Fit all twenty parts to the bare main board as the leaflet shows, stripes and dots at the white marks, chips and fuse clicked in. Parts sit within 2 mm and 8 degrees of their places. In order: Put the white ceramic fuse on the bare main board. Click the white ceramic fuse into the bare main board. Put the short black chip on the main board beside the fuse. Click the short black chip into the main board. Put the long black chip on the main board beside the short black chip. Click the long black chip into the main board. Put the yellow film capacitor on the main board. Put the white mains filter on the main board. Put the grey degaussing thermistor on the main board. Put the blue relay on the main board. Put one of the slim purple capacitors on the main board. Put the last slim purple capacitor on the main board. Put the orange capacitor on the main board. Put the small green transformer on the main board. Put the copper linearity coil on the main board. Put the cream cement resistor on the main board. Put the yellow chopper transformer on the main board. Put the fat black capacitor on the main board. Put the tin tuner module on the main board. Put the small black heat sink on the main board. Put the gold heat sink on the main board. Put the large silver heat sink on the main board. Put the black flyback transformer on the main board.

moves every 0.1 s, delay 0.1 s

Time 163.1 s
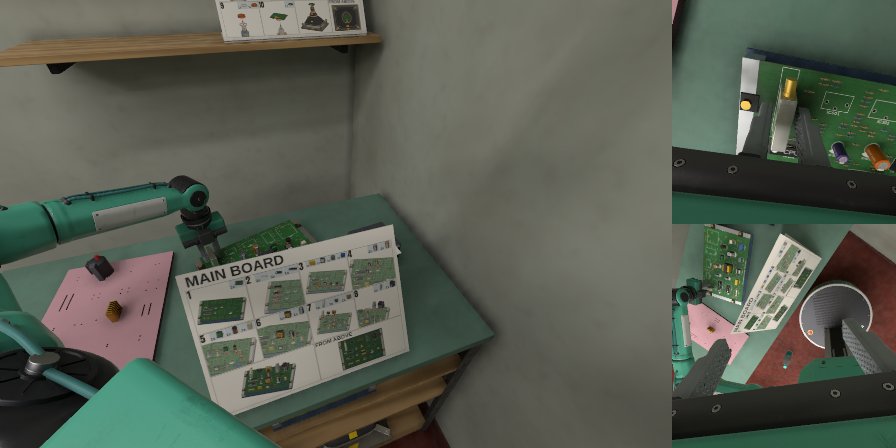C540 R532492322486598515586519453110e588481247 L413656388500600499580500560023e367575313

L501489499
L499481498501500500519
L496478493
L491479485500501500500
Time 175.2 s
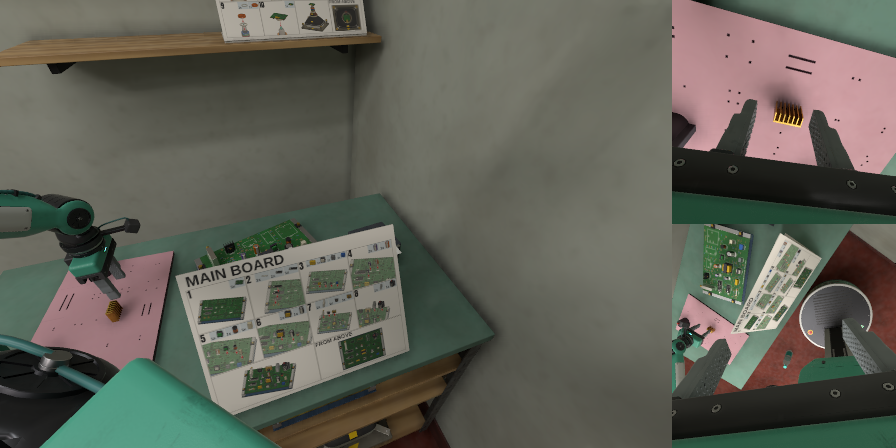C540 R532492323486598515586519453110e588481247 L368647351500600500529500404052e356535279

L485521484
L492519491
L498512497
L501505499
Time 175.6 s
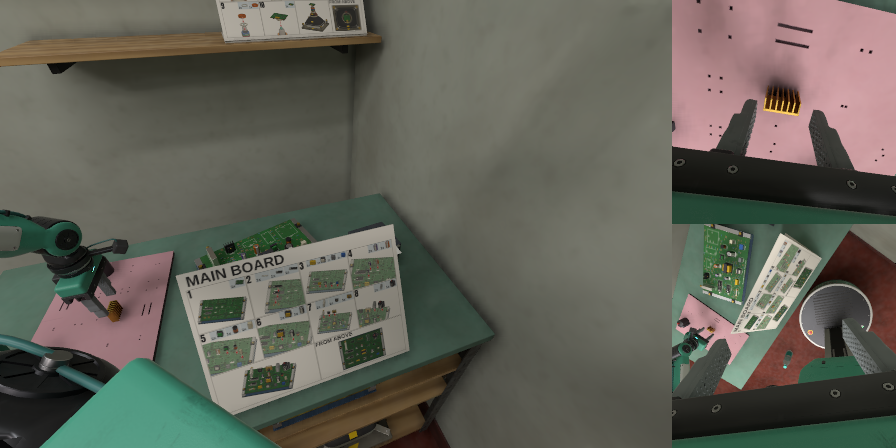C540 R532492323486598515586519453110e588481247 L365654348500600500529500404052e356537280

hold
hold
hold
L500504500
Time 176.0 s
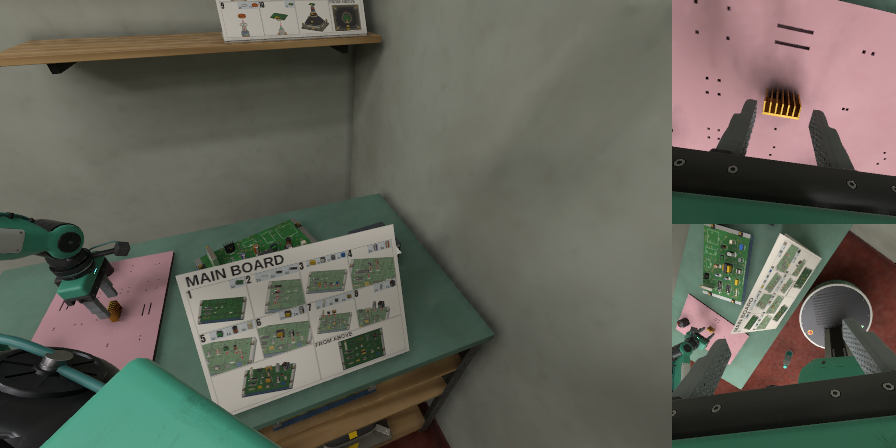C540 R532492322486598515586519453110e588481247 L365654348500600500529500404052e356537280

L499510500
L500513500
L501512499
L501508499
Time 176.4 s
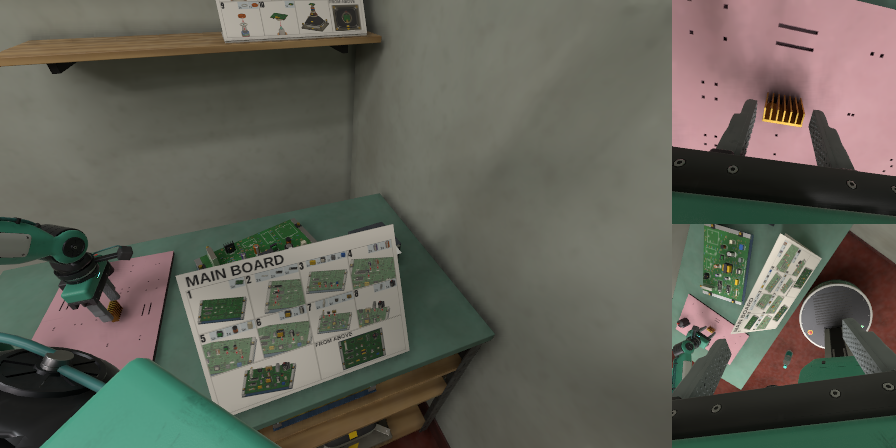C540 R532492323486598515586519453110e588481247 L365659348500600500529500404052e356540283

L500503499
L500500499
hold
L501499499500500500475
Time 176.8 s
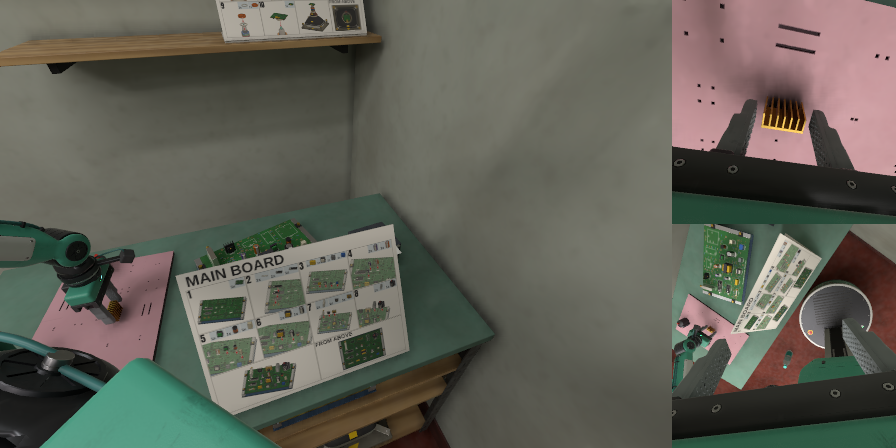C540 R532492322486598515586519453110e588481247 L365661348500600500529500404052e356540283

hold
hold
L500499499
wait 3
L500493499
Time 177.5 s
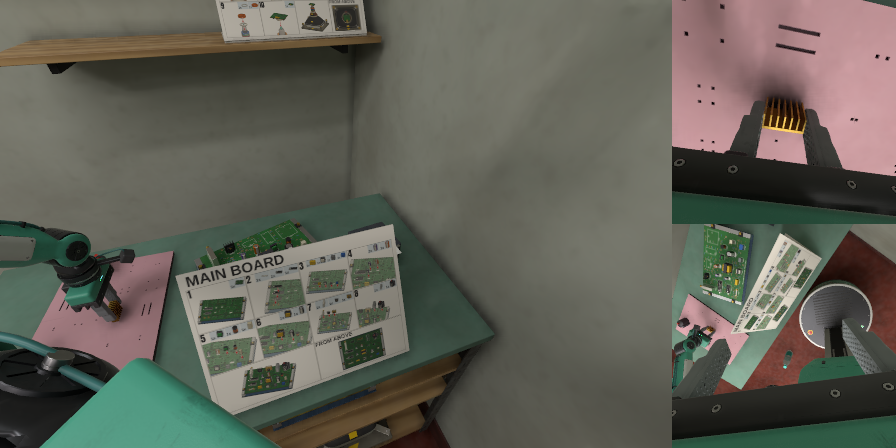C540 R532492323486598515586519453110e588481247 L365661348500600500529500404037e356540283

L501487499
L501479500
L503473501
L509465506
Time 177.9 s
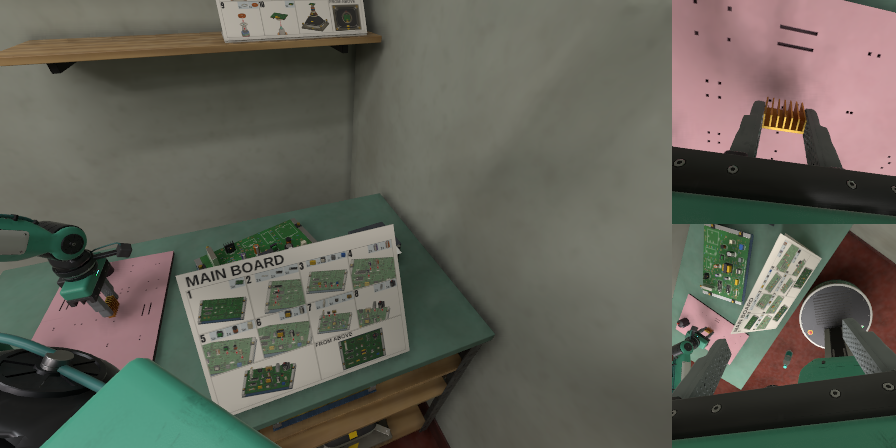C540 R532492322486598515586519453110e588481247 L365653349500600500529500404037e356537280

L517459514500499500500
L525463521500492500500
L529472524500484500500
L531483526500472500500
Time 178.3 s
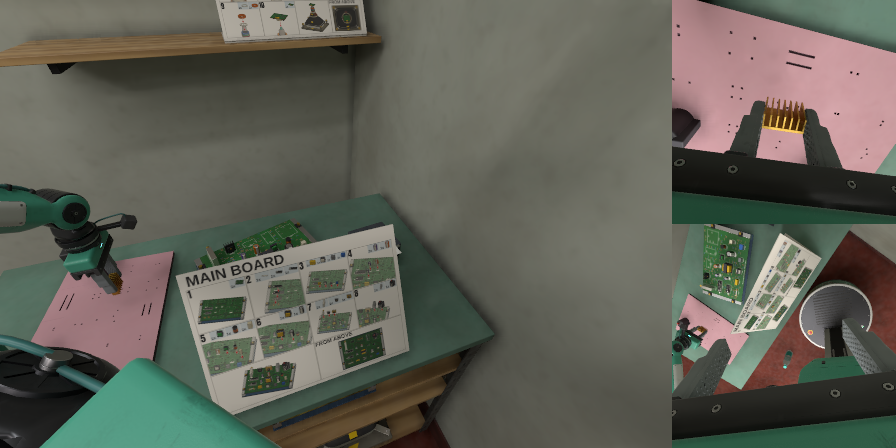C540 R532492323486598515586519453110e588481248 L374639357500600500539500408037e356535280

L531490526500463500500
L536494530500459500500
L542496535500459500500
L547498539501460500500
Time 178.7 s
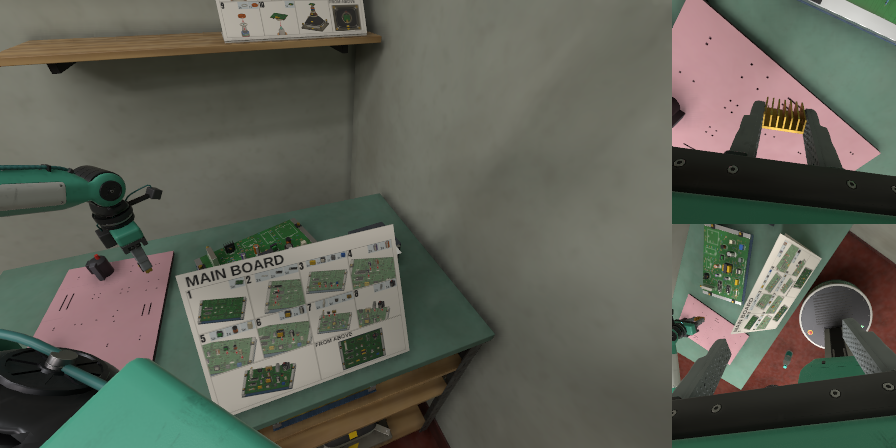C540 R532492322486598515586519453110e588481247 L389636370500600499582500443037e357545291

L548499541501461500500
L549499541501461500500
L548499540500460501500
L545500537500459501500e529553541
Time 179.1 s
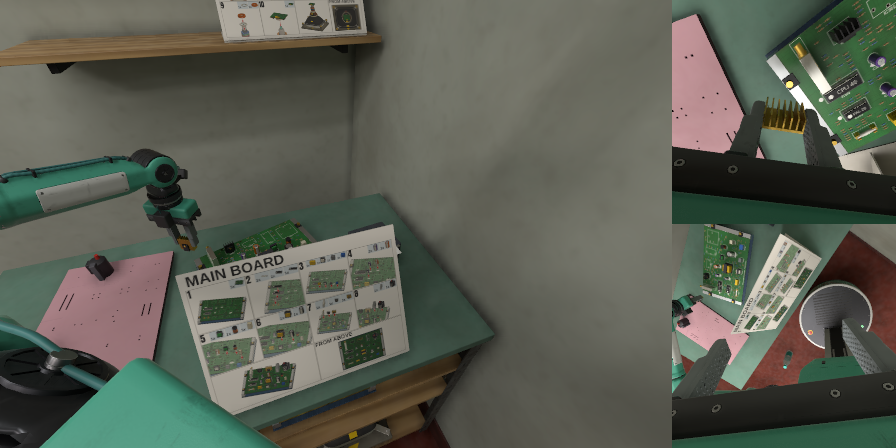C540 R532492322486598515586519453110e588481247 L409636387500600499600500496037e364569308

L541502533501459500500
L533502527501459500500
L527505521501462500500
L527511521501475501500
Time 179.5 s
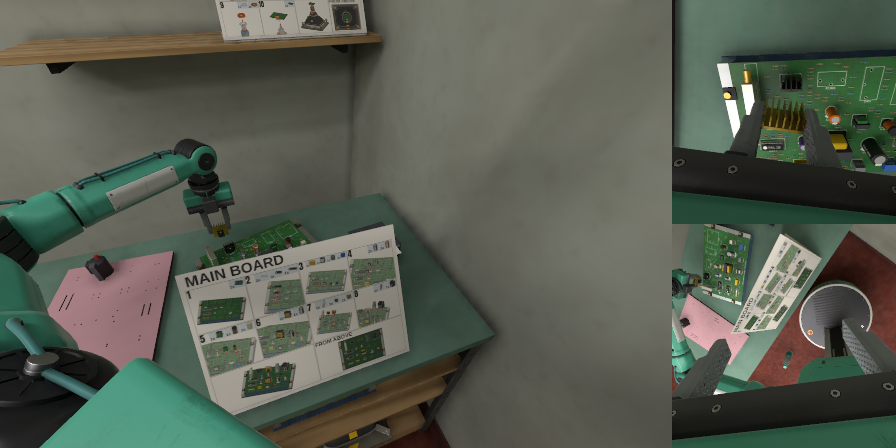C541 R532492322486598515586519453110e588481247 L423638399500600499585500552037e375583320

L528517522501490501500
L524524518500498500500
L516527512
L508523505501500500500
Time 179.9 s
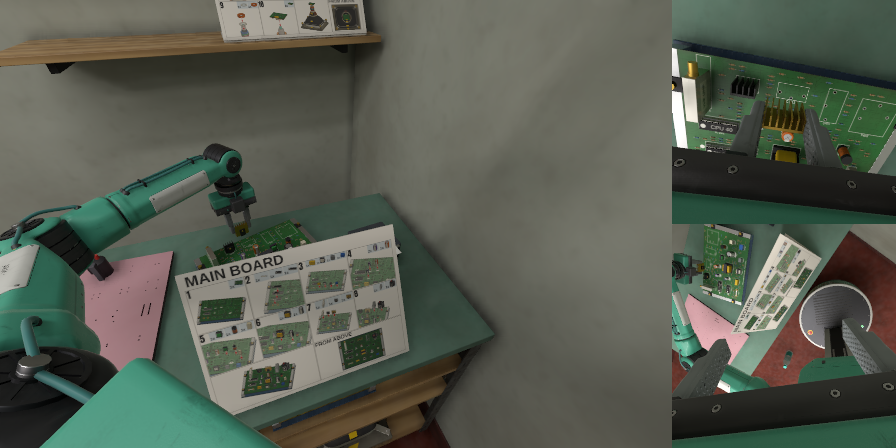C541 R532492322486598515586519453110e588481247 L432648407500600499580501560037e385591328

L503516501
L500507499
hold
hold
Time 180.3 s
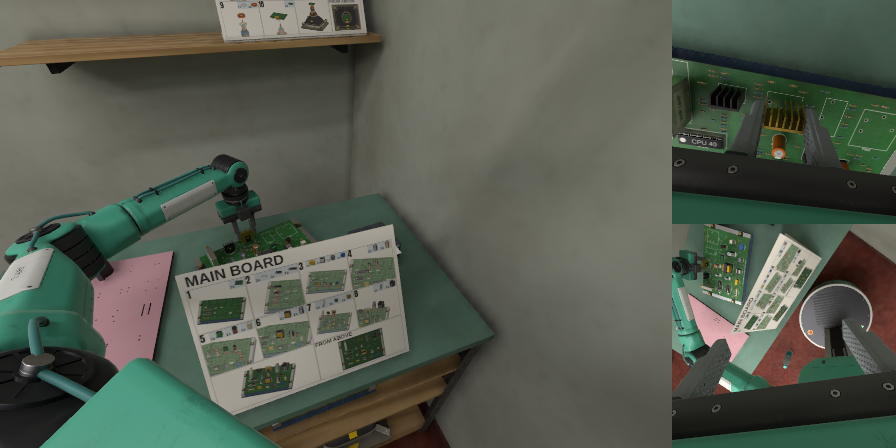C540 R532492322486598515586519453110e588481247 L433652408500600500580500560037e387593328

hold
L501499498
L501500498
L501502498500501500500
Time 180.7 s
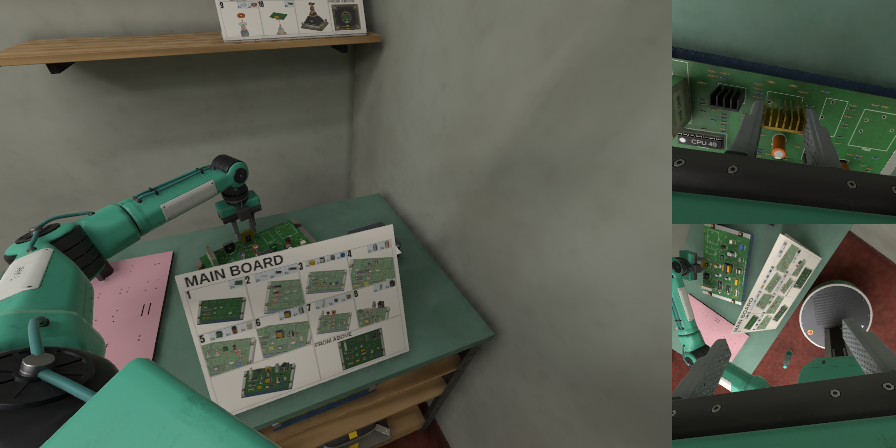C541 R532492322486598515586519453110e588481247 L433653408500600500580500560037e387593328

L501503499
L501503499
L501503499
L500504498
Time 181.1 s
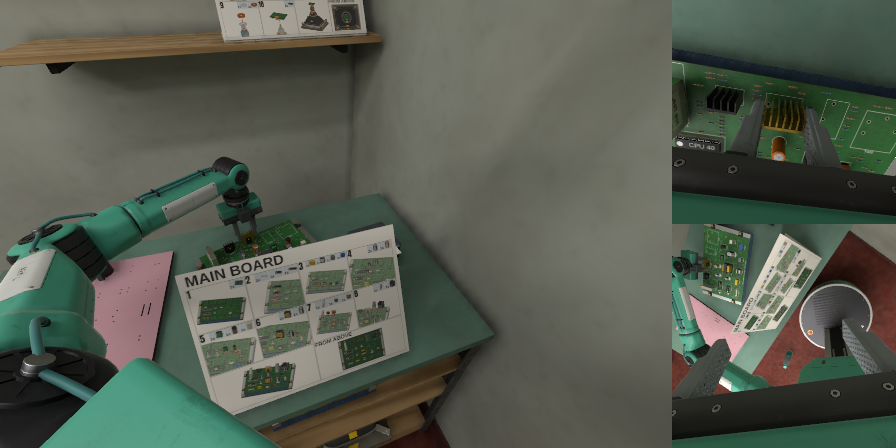C541 R532492322486598515586519453110e588481247 L433654408500600500581500559037e387594328

L500504498
hold
hold
hold
L501500499500500500510
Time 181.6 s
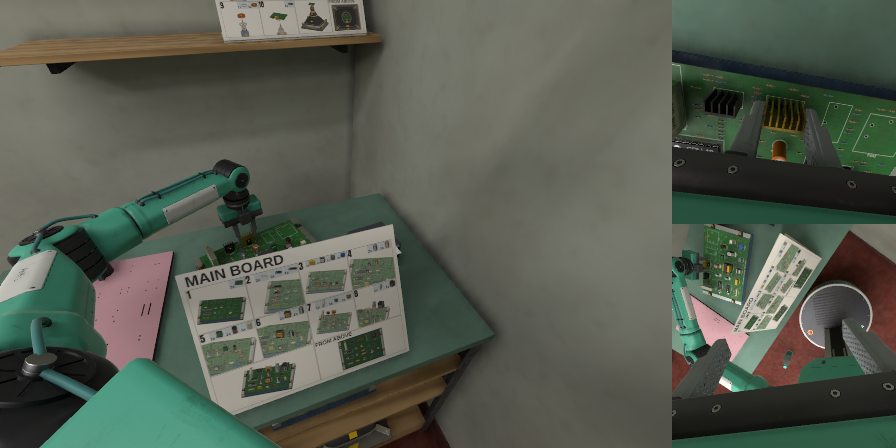C540 R532492322486598515586519453110e588481247 L433656408500600500581500559037e387595328

hold
hold
hold
L500493499
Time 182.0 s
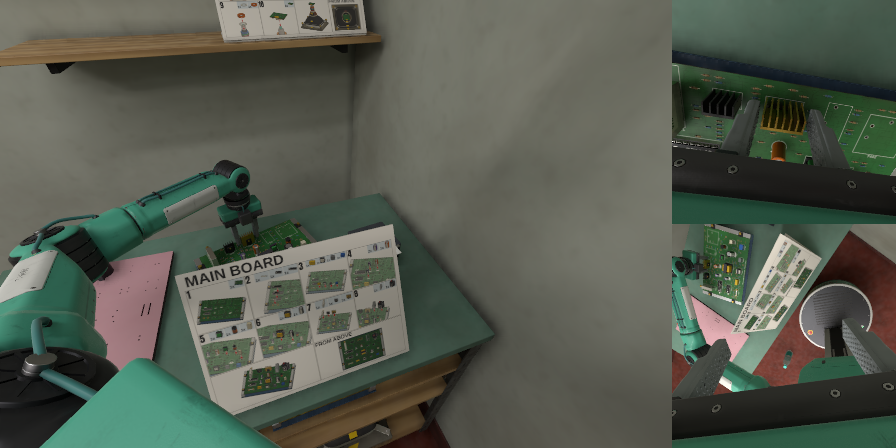C541 R532492322486598515586519453110e588481247 L433656408500600500581500559047e387595328

L500484499
L498477496
L493475492
L483480483500501500515
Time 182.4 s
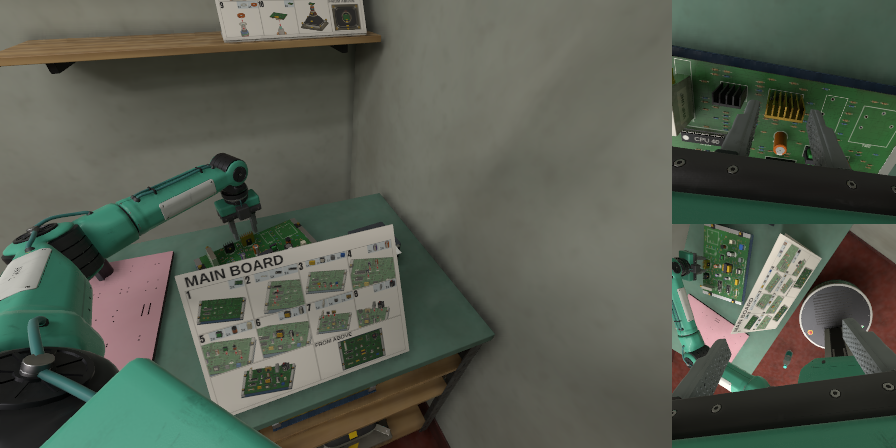C541 R532492322486598515586519453110e588481247 L432649407500600500581500559047e385592327

L471489472500503500500
L460496462500504500500
L454498457500505500500
L452498454500505500500
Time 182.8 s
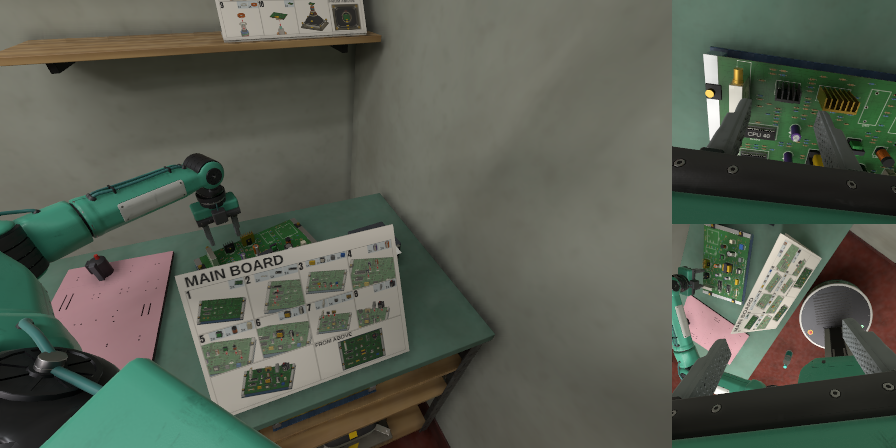C541 R532492322486598515586519453110e588481247 L417646393499600501584500555062e370580314

L452499453499505499500
L452499453499505499500
L451499454499505500500e485440467
L451498454500505500500e491445468
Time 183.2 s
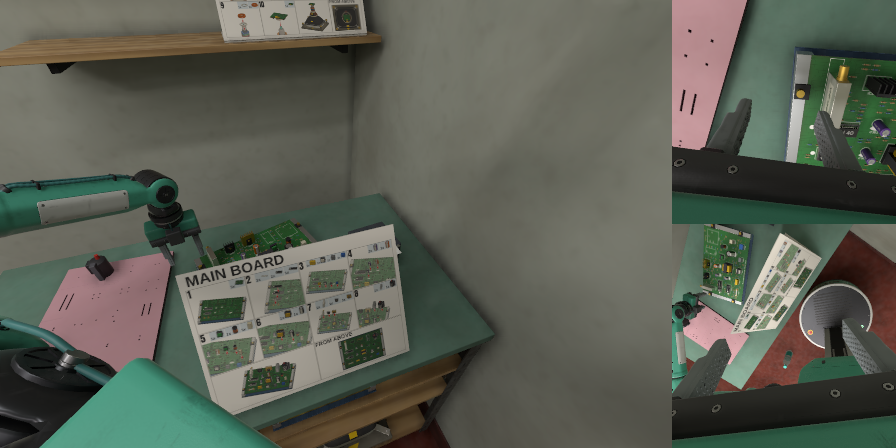C540 R532492322486598515586519453110e588481247 L397646374499600500588500548062e359554299

L452498454500505500500e494452467
L451498453499505500500
L452499453499505500500
L452499454500505500500
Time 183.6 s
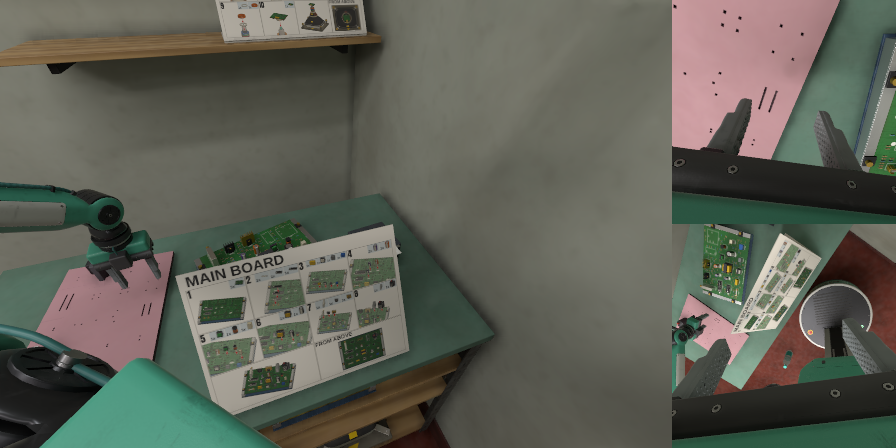C540 R532492322486598515586519453110e588481247 L377646356500600500591500542062e358534285

L453498455500505500500
L452498455500505500500
L452499454499506500500
L454500456499506500500
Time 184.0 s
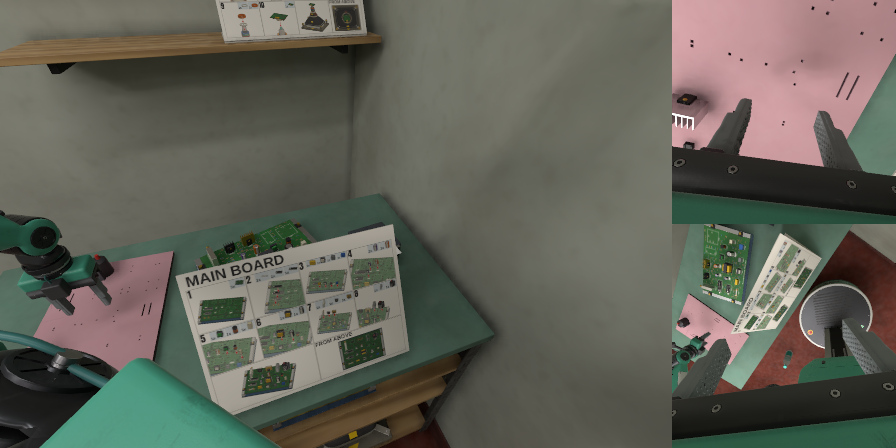C540 R532492323486598515586519453110e588481247 L357646337500600500594500534062e358525273

L458501459500506500500e497498472
L463503464500505500500e496502476
L468506469e496505483
L477509478e497506492
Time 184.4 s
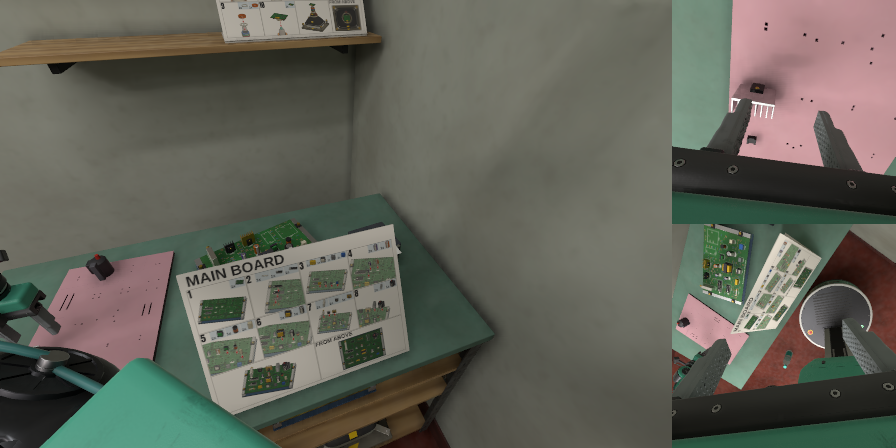C540 R532492323486598515586519453110e588481248 L341648322501600500596499528062e357524262

L487511487e497508499
L495509494e498506503
L499504498500500501500e499502503
hold
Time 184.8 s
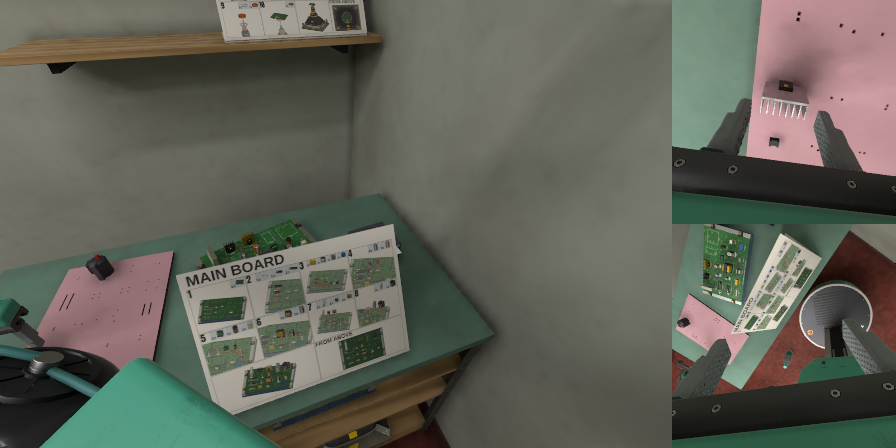C540 R532492323486598515586519453110e588481248 L337652319500600500596500528062e356526262

hold
hold
Le498505496
Le495512488
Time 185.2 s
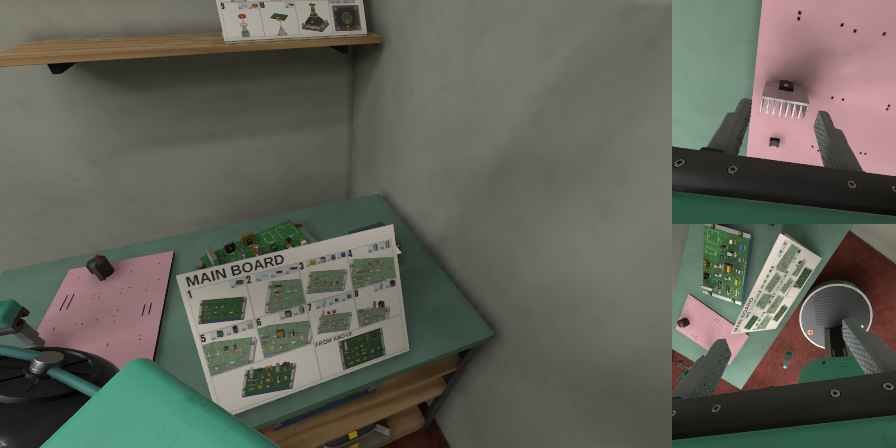C540 R532492323486598515586519453110e588481248 L338652319500600500596500528062e356527261

Le493517482
L500498500e493518480
Le493521480
L500498500e494522479
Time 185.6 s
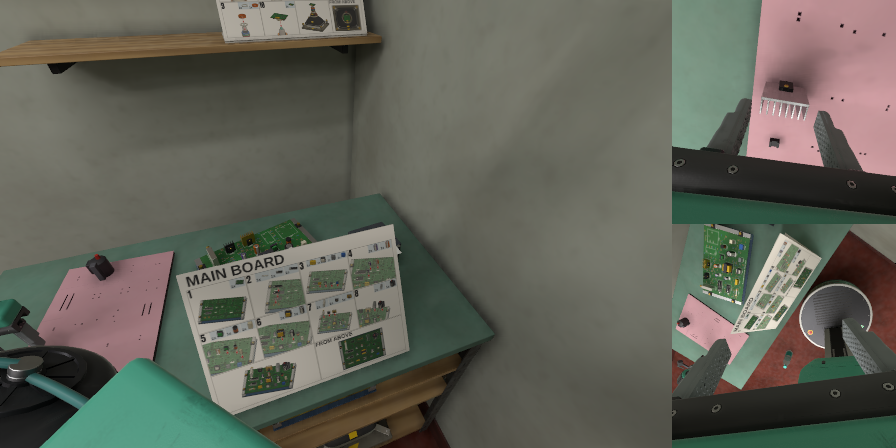C540 R532492323486598515586519453110e588481248 L338652319500600500596500528062e353534253

Le494525480
L500498499e495525481
L500498499e496525482
L500498499e497527482
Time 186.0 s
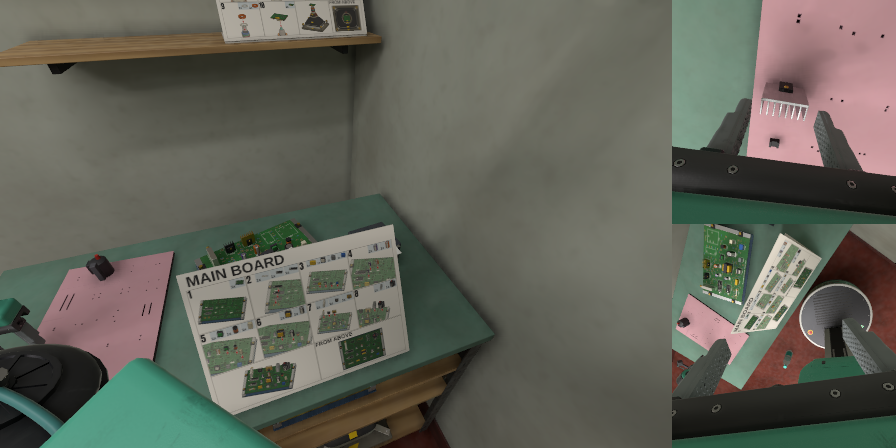C540 R532492323486598515586519453110e588481248 L337652318500600500596500529062e351544244

Le498528482
L501498500500500501500e498531485
Le499532485
L500498500e500533487
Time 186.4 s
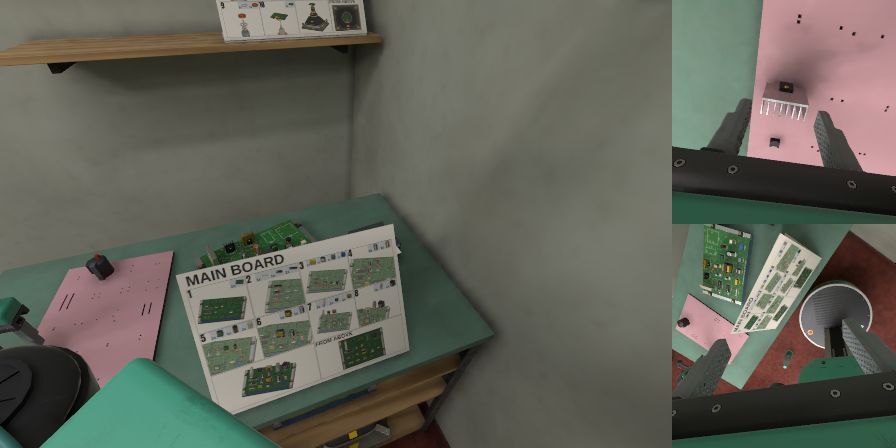C540 R532492323486598515586519453110e589481248 L338652319500600500596500528062e351556237

Le501532487
Le502525491
hold
hold
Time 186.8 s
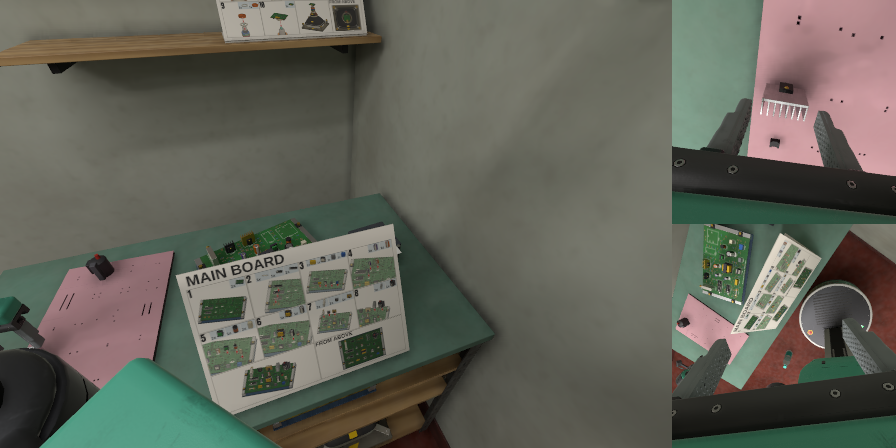C540 R532492323486598515586519453110e589481248 L338652319500600500596500528062e352566233

hold
hold
hold
L501505498501500500500
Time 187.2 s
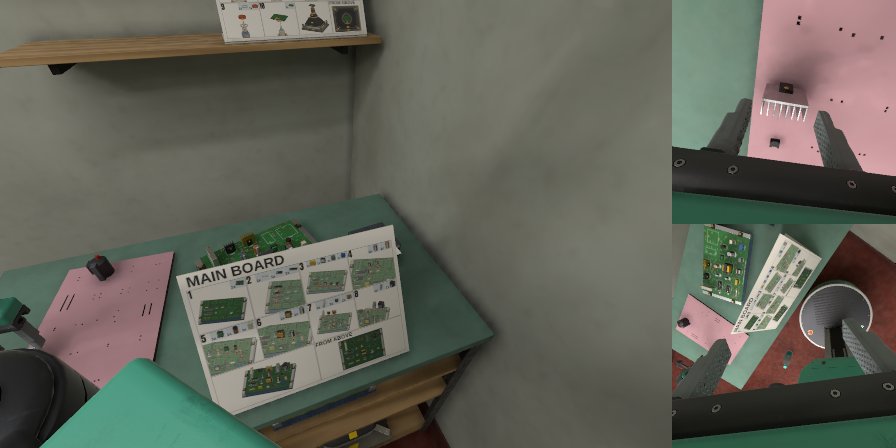C540 R532492323486598515586519453110e589481248 L338652319500600500596500528062e351566233

L501512497
L501515497
L501513499
L501508500
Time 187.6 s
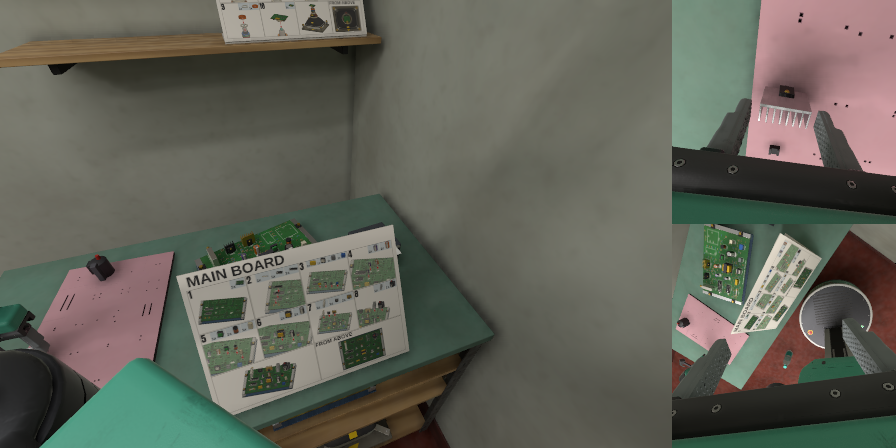C540 R532492323486598515586519453110e589481248 L338658318500600500596500528062e351568234

L501504499
hold
hold
L500499499500500500475
hold
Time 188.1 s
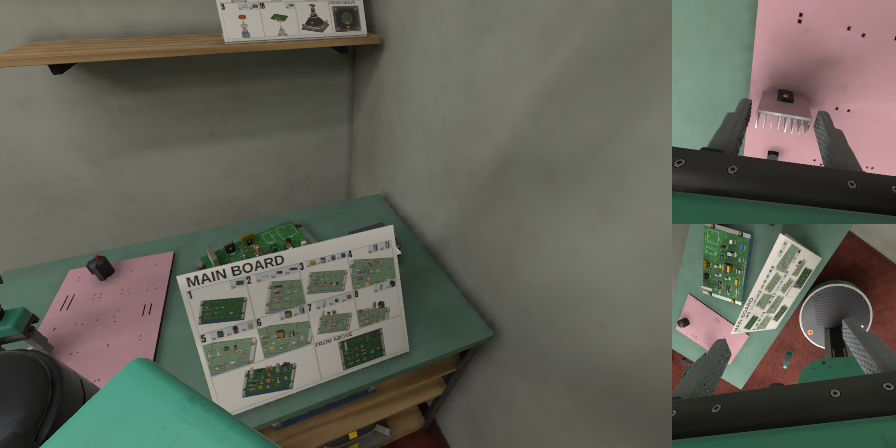C540 R532492323486598515586519453110e589481248 L338660318500600500596500528062e351568234

hold
hold
hold
hold
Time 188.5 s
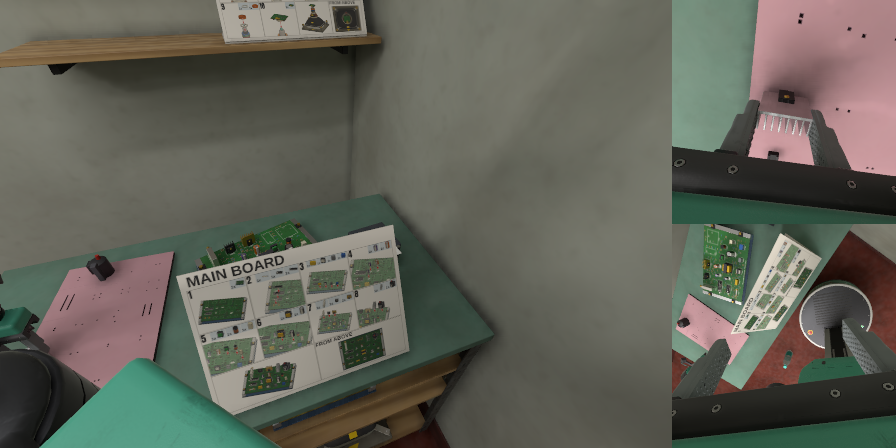C540 R532492323486598515586519453110e589481248 L338660318500600500596500528047e351568234

hold
hold
L500492499
L500485499
L501478499
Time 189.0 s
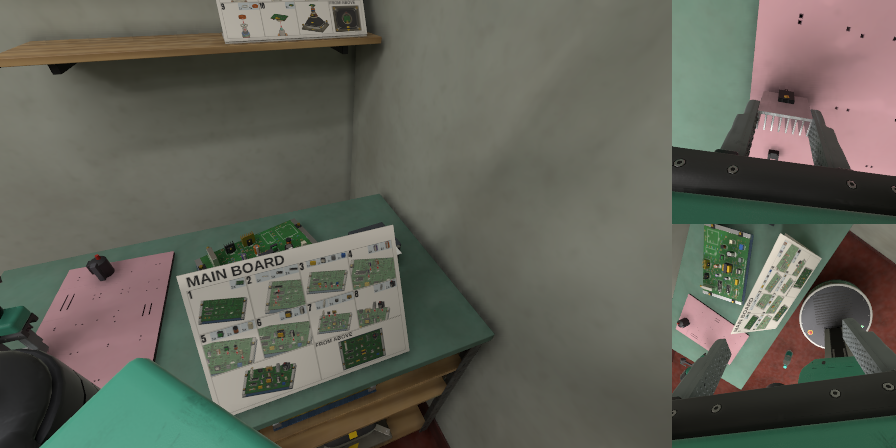C540 R532492323486598515586519453110e589481248 L338657318500600500596500528047e351567234

L504472500e501494494
L509461505e500493497
L516453513500499500500
L527455522500496500500
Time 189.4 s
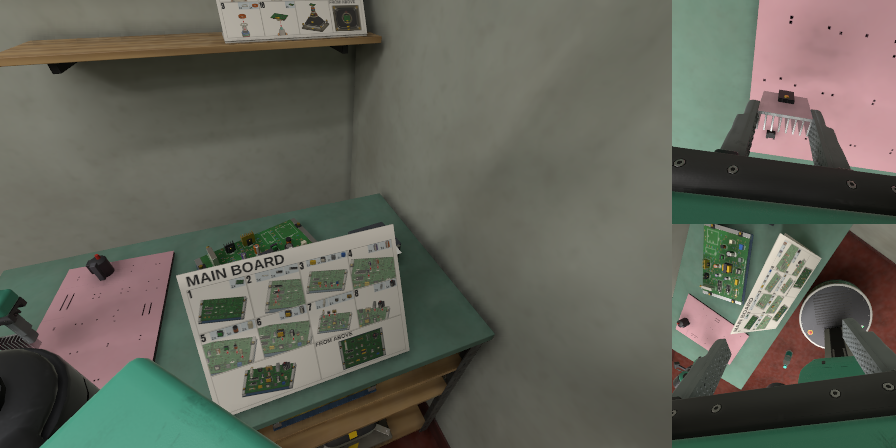C540 R532492323486598515586519453110e589481248 L341642321500600501596500529047e352563232

L536465529500490499500
L541477535500477499500e494501531
L544487538500467500500
L547494540501467500500
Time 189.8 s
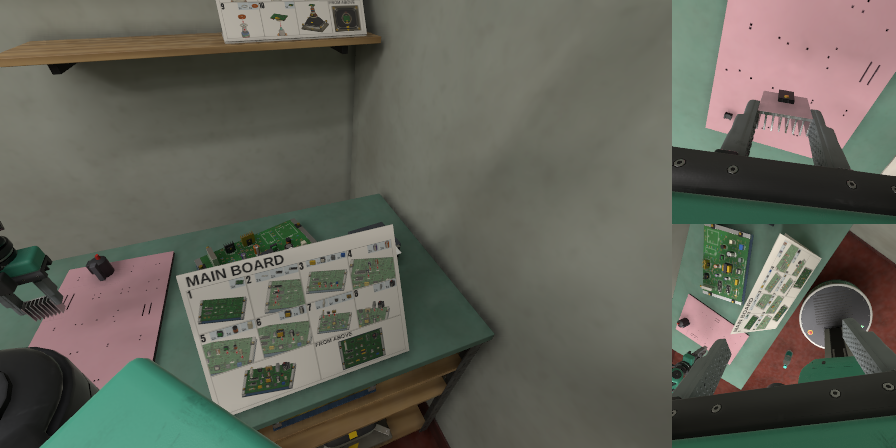C540 R532492323486598515586519453110e588481248 L357631335500600500583500556047e349562245

L549497541501471500500e498503551
L551498542501474500500e500506554
L551499542501475500500e503505555
L551498542501475499500e507503558
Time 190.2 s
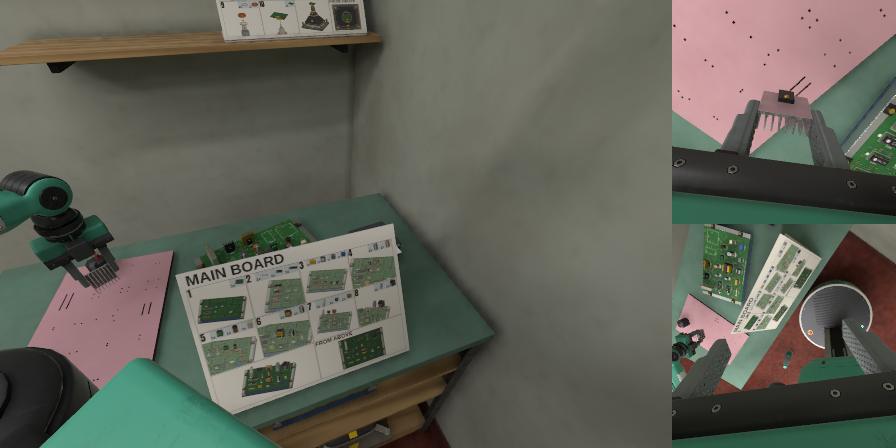C540 R532492323486598515586519453110e588481247 L378631353500600500555500583047e349563266

L551499542501475499500e511503559
L551498542501474500500e515503560
L550498542501474500500e519503559
L550498542501475500500
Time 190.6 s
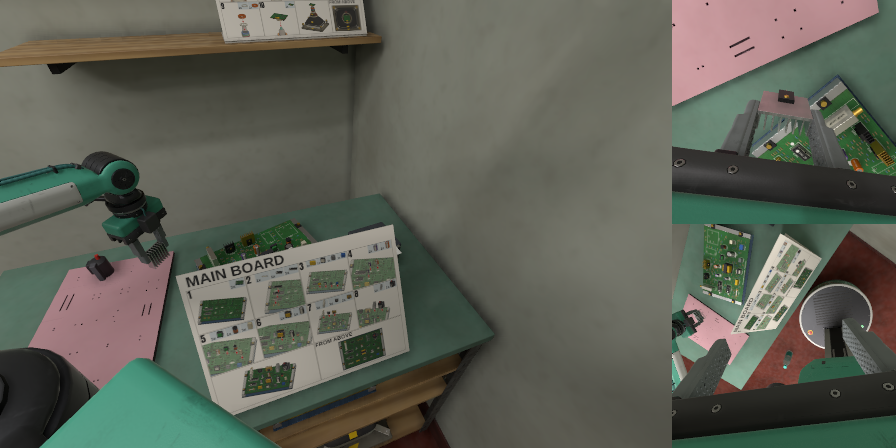C540 R532492322486598515586519453110e588481247 L398631372500600500521500598047e355564291

L550499542501475500500
L551499542501475500500
L551498542501474500500
L550499542501472500500
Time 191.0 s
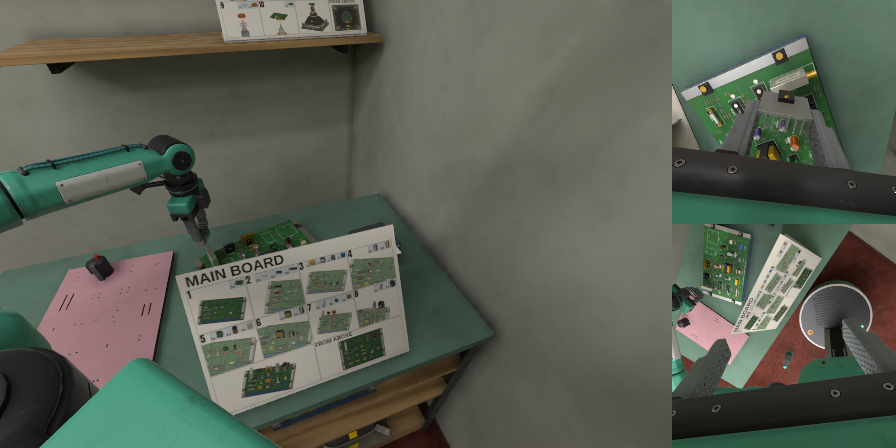C540 R532492322486598515586519453110e588481247 L419630390500600500485500599047e368565314

L549501540501469500500e540500548
L543504535501469499500
L536508530502473500500
L531517526501483500500
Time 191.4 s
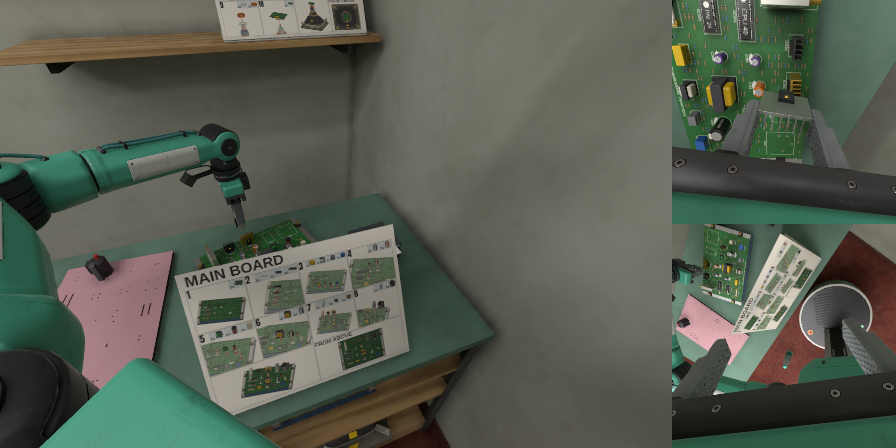C541 R532492322486598515586519453110e588481247 L437633405500600500445500584047e383565331

L528524523
L521530517
L513533510
L505527504
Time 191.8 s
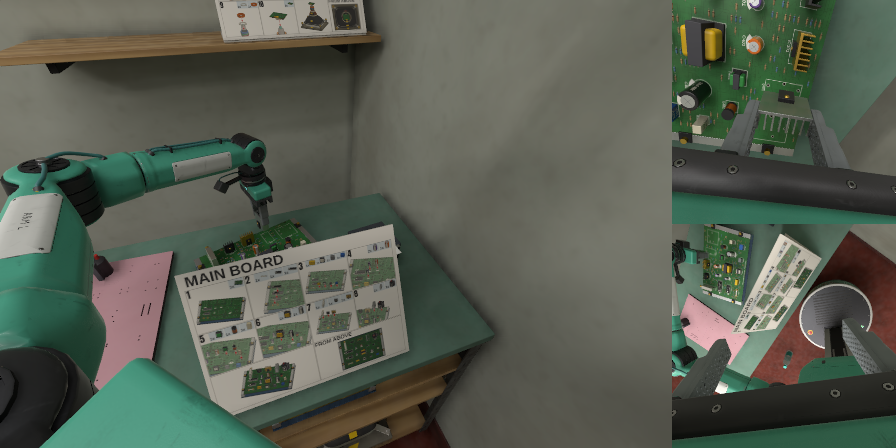C541 R532492322486598515586519453110e588481247 L446645414500600500440500580047e395570339

L501518500
L500508499
hold
hold
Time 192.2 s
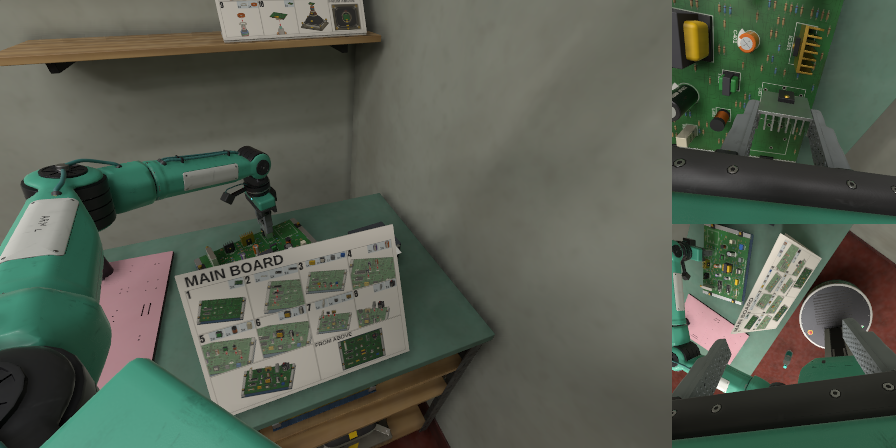C541 R532492322486598515586519453110e588481247 L447650414500600500440500580047e396572340

hold
L501498498
L502499498
L502500498
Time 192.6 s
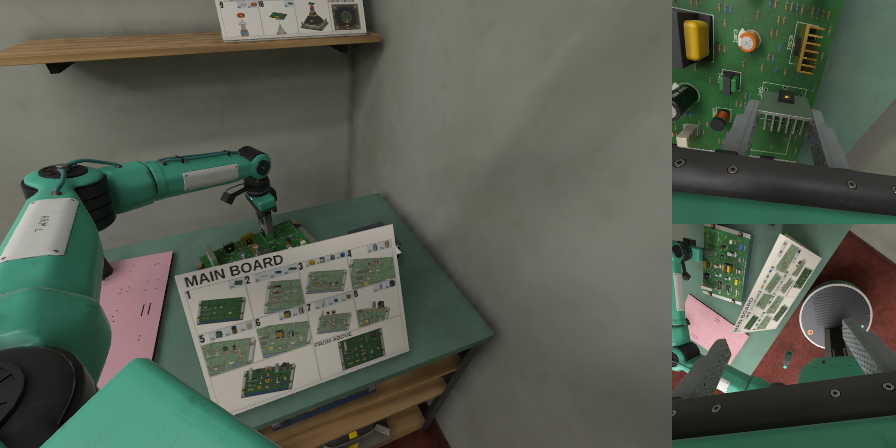C541 R532492322486598515586519453110e588481247 L447650414500600500441500580047e396573340

L501502498
L500502499
L500502499
L501503499
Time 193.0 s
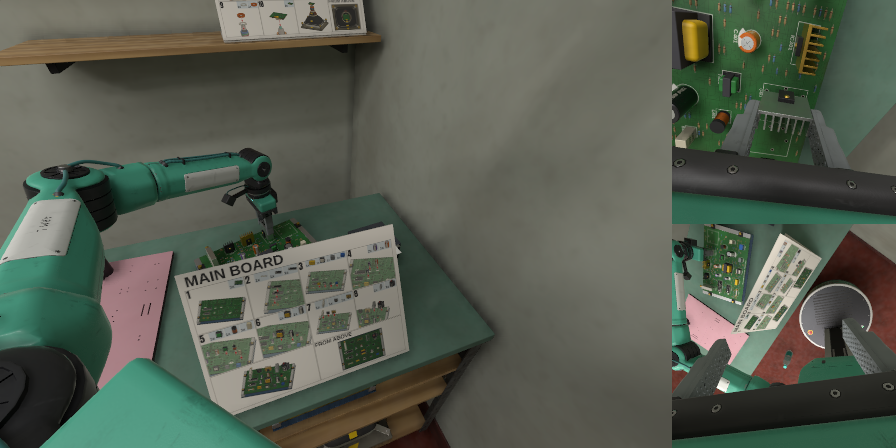C541 R532492322486598515586519453110e588481247 L447652414500600500441500580047e396573340

L501504498e504499502
L500504498
L500503499
hold
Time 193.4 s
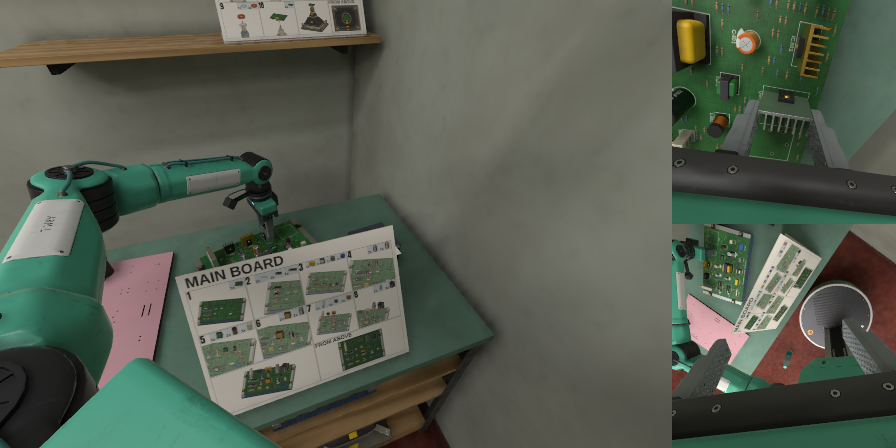C540 R532492322486598515586519453110e588481247 L447654414500600500441500580047e397573340

hold
hold
L500501499500500500510
hold
hold
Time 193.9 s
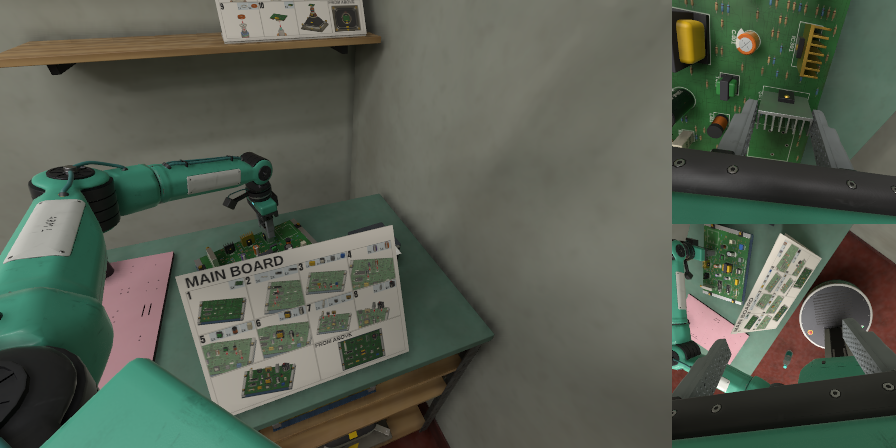C541 R532492322486598515586519453110e588481247 L447655414500600500441500580057e397574340

hold
L500493498
L499485497
L492478495500501500509
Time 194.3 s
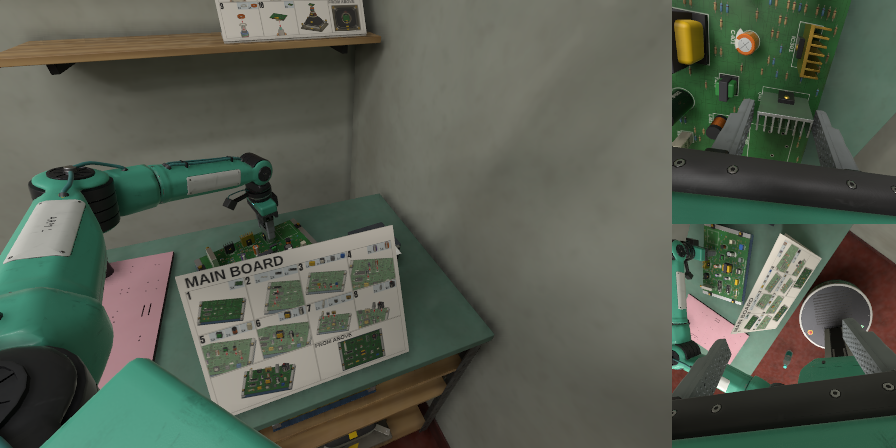C541 R532492322486598515586519453110e588481247 L447653414500600500441500580057e396573340

L482474490500504500500
L476478486500515500500
L474486485500530500500
L471493484500540500500
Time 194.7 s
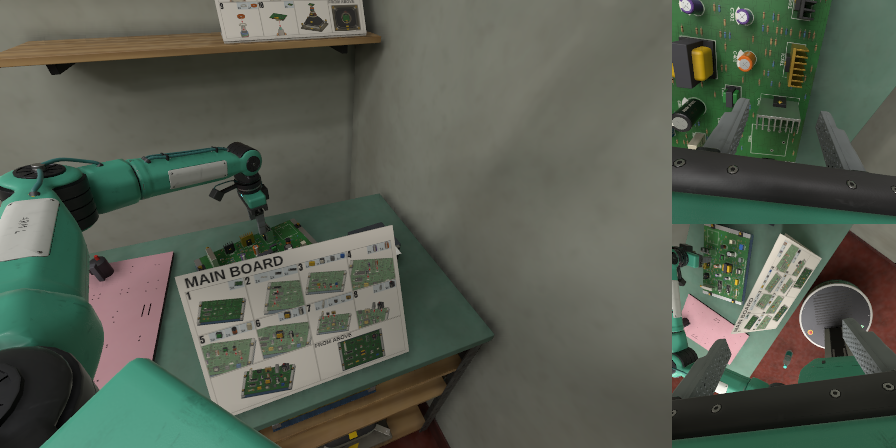C541 R532492322486598515586519453110e588481247 L440645410500600500453500589066e387570334

L464497480500543501500
L458498477499544501500
L455499476499544500500
L454499477499544500500
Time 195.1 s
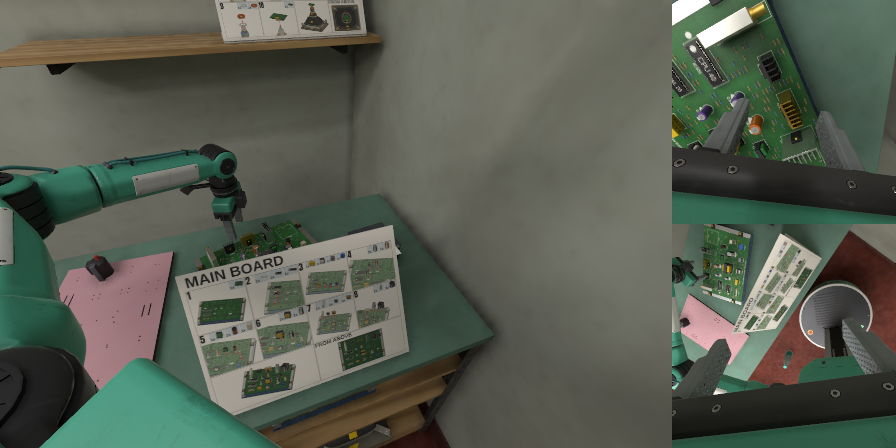C541 R532492322486598515586519453110e588481247 L424644402500600500514500599066e375569323

L454498478500544500500
L454498480499544500500
L453499481499544500500
L452499482499545501500
